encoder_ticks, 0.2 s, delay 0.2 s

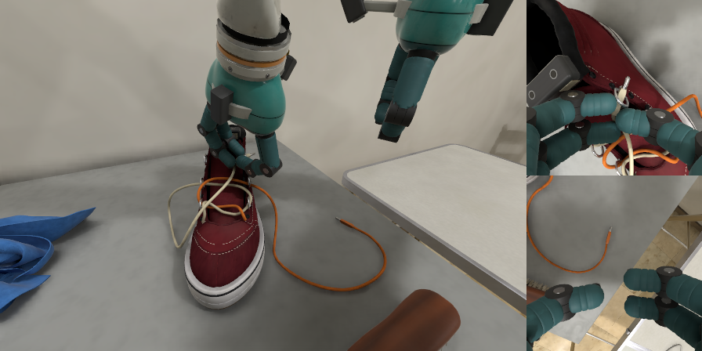R joints 78 70 -62 122 82 -87 108, 424 -217 967, 18 -2 -98, 76 -63 15, 14, tips 0 -16 129, 12 15 131, -12 15 130. L joints 135 10 -131 93 97 -39 146, 488 -42 912, 45 8 -89, -66 -64 -40, 0, tips 0 10 129, 12 -7 131, -12 -2 130. Torso joints 480. Base. Head -12 30. Camera 196 -19 1059, 85 -18 -50, -21 -98 0
2936,2850,1343,3436,2981,1053,3278,14,0,-16,129,12,15,131,-12,15,130,3581,2160,563,3111,3148,1601,3706,0,0,10,129,12,-7,131,-12,-2,130,480,0,0,2048,1912,2391

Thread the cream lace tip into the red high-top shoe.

2936,2850,1343,3436,2981,1053,3278,14,0,-16,129,12,15,131,-12,14,130,3580,2159,564,3108,3150,1600,3703,10,0,14,129,12,-14,131,-12,-14,131,480,0,0,2048,1912,2391
